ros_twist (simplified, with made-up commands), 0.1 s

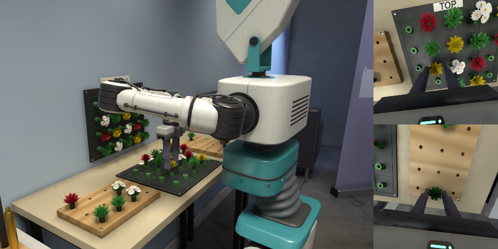R 366 -337 57, 0 0 -100, 10 -100 0, 44. L 382 63 59, 0 0 -100, 10 -100 0, 46. Base. Camera -281 837 489, 58 -77 -25, -80 -60 0

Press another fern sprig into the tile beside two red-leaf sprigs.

right_twist: {linear: {x: 0.000, y: 0.000, z: 0.000}, angular: {x: -0.01, y: -0.02, z: 0.01}}
right_gripper: {position: 0.041}
left_twist: {linear: {x: 0.000, y: 0.000, z: 0.030}, angular: {x: 0.00, y: 0.00, z: 0.00}}
left_gripper: {position: 0.042}
cmd_vel: {linear: {x: 0.000, y: 0.000}, angular: {z: 0.00}}
